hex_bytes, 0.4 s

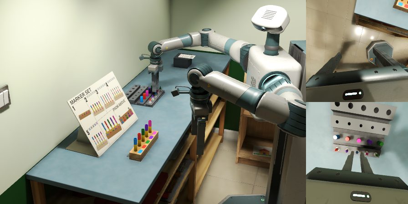R 11 967 2228, 0 100 0, 35 0 94, 25. L 159 754 1255, 0 100 0, -4 0 100, 128. Base. Camera 1836, 0 43 90, 100 0 0

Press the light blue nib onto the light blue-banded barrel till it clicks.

7FF8018A5800800800CD1800800800800800800000800800800
